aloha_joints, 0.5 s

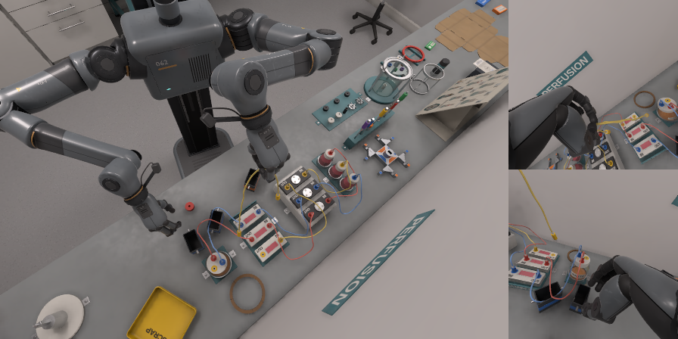R joints 42 90 -54 132 53 -45 75, 545 -200 992, 0 30 -95, 100 0 0, 33, tips 17 22 124, 26 71 125, 6 71 125, -13 40 67. L joints 95 55 -59 108 72 -103 84, 585 74 1240, 0 1 -100, -96 -27 0, 0, tips 17 -39 108, 24 -51 109, 6 -45 65, -13 -42 58. Torso joints 665. Base. Camera 781 -65 1780, -35 20 -92, 39 92 6
[1.651, 0.960, -1.027, 1.893, 1.255, -1.805, 1.464, 0.00, 0.017, -0.039, 0.108, 0.024, -0.051, 0.109, 0.006, -0.045, 0.065, -0.013, -0.042, 0.058, 0.730, 1.564, -0.940, 2.308, 0.930, -0.790, 1.318, 0.34, 0.017, 0.022, 0.124, 0.026, 0.071, 0.125, 0.006, 0.071, 0.125, -0.013, 0.040, 0.067, 0.665, 0.000, 0.000, 0.000]

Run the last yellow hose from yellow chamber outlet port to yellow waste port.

[1.650, 0.957, -1.030, 1.888, 1.252, -1.802, 1.461, 0.00, 0.018, -0.043, 0.106, 0.024, -0.046, 0.106, 0.006, -0.045, 0.065, -0.013, -0.042, 0.058, 0.731, 1.554, -0.943, 2.301, 0.928, -0.792, 1.316, 0.34, 0.017, 0.022, 0.124, 0.026, 0.072, 0.125, 0.006, 0.072, 0.125, -0.013, 0.040, 0.067, 0.665, 0.003, 0.000, -0.002]
